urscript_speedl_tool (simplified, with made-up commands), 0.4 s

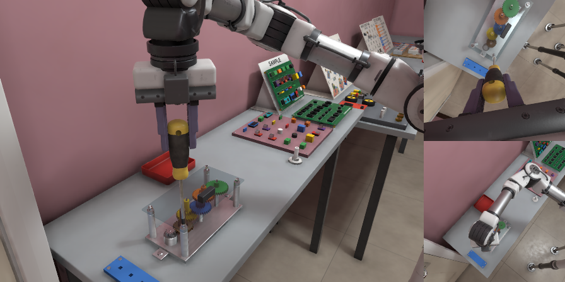R -51 223 451, 1 100 2, 99 -1 15, 31. Base. Camera 1275, 0 44 90, 100 -1 0

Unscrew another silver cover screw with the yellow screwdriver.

speedl(in_tool([0.002, 0.003, 0.000, 0.03, 0.01, -2.17]), a=5)
rq_move(205)
set_base([0.000, 0.000, 0.000])
